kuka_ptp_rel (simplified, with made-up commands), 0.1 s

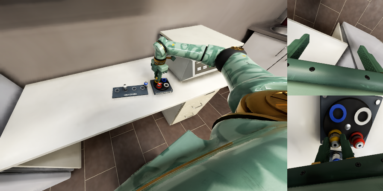R joints 81 61 -75 89 -133 104 88, 533 -397 819, -1 -1 -100, -100 7 1, 23. L joints 8 118 6 118 144 -93 56, 402 404 1004, 0 0 -100, 0 100 0, 110. Torso joints 234. Base. Head -34 52. Camera 174 -42 1260, 51 -34 -79, -56 -83 0

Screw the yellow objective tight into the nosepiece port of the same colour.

R: PTP_REL {A1 -0.20, A2 0.02, A3 0.37, A4 0.07, A5 -0.17, A6 0.24, A7 2.32}
R: GRIP(19.3)
L: PTP_REL {A1 0.08, A2 -0.01, A3 -0.04, A4 0.05, A5 0.00, A6 -0.02, A7 0.03}
